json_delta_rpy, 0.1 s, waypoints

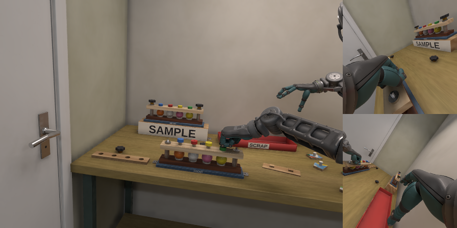R 355 -261 1097, 38 32 -87, 67 55 50, 96, tips 15 -12 123, 21 106 124, 4 106 125, -13 107 122. L 399 205 941, 34 -7 -94, -85 -45 -28, 0, tips 35 -65 102, 20 -42 63, 5 -40 65, -10 -37 58. Base. Camera -74 962 1263, 70 -68 -22, -68 -73 6

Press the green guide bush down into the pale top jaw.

{"right": {"position": {"x": 0.5, "y": -0.3, "z": 0.2}, "thumb": {"thumb_x": 0.0, "thumb_y": 0.1, "thumb_z": 0.0}}, "left": {"position": {"x": 19.7, "y": 12.9, "z": 16.0}, "rotation": {"roll": -0.5, "pitch": -0.2, "yaw": 0.0}, "thumb": {"thumb_x": 0.4, "thumb_y": -0.7, "thumb_z": 0.6}, "index": {"index_x": 0.0, "index_y": 0.0, "index_z": -0.1}, "middle": {"middle_x": 0.1, "middle_y": -0.7, "middle_z": -0.5}, "ring": {"ring_x": -0.6, "ring_y": 0.0, "ring_z": 0.0}}, "base": {"forward": -0.6, "left": -0.5, "turn_left": 0.0}}
